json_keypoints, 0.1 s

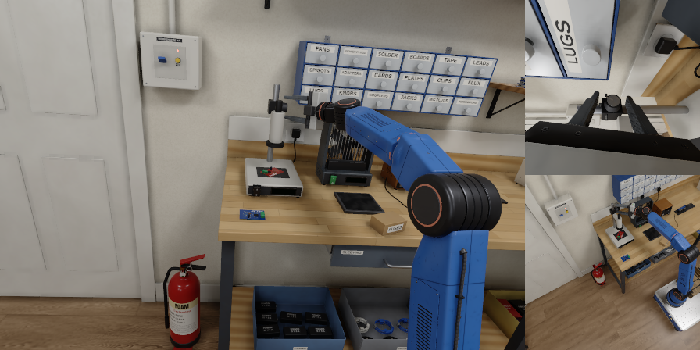R 522 -934 276, 61 -78 -12, -1 14 -99, 63. Camera 710 260 508, -9 -91 -40, -99 6 8
{"arm": {"points": [448.4, -840.1, 289.9, 522.2, -939.8, 316.7, 521.5, -928.1, 235.0]}}

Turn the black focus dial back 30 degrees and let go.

{"arm": {"points": [446.0, -836.9, 290.3, 519.8, -936.6, 317.1, 519.1, -924.9, 235.3]}}
